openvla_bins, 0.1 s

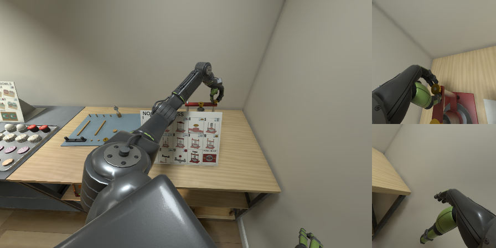R 355 404 408, 46 35 82, 64 -77 -3, 96, tips 15 -12 123, 21 106 124, 4 106 125, -13 107 122, -28 104 102. L 178 -143 754, -1 74 67, -86 34 -38, 25, tips 16 -27 124, 24 -67 125, 6 -67 125, -10 -40 65, -22 -39 58. Base. Head 51 43. Camera 645, 0 -74 -68

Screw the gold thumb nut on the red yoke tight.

128 128 128 128 128 128 255 128 128 128 128 128 128 128 128 128 128 128 128 128 128 128 128 128 128 128 98 101 85 128 128 128 128 128 128 128 128 128 128 128 128 128 128 128 128 128 128 128 128
